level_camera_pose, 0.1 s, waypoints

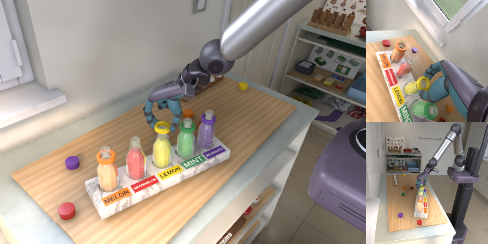R -21 467 604, 0 100 0, -94 0 34, 37, tips 16 19 124, 24 71 125, 6 70 125, -10 43 56, -22 42 51. Base. Camera 1491, 4 60 80, 100 -7 0
R495617401500600500406500534037t500500500i500500500m500500500r500500500l500500500 B500500500

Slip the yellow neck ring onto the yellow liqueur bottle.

R495619401501600500406500534022t500518496i499491498m499491498 B500501500
